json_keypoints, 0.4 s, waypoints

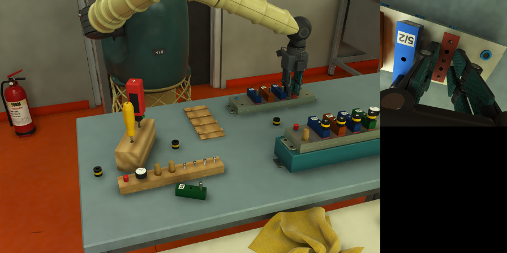R 565 418 48, 0 0 -100, 2 100 0, 23. Base. Camera 1681 -320 677, -82 25 -52, 30 95 -2
{"arm": {"points": [565.3, 417.6, 168.4, 564.5, 395.9, 48.3, 565.5, 439.4, 48.4]}, "base": [0.0, 0.0, 0.000]}

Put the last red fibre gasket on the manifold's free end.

{"arm": {"points": [565.6, 417.7, 173.2, 564.3, 389.6, 53.2, 566.1, 445.8, 53.2]}, "base": [-0.2, 0.0, 0.001]}
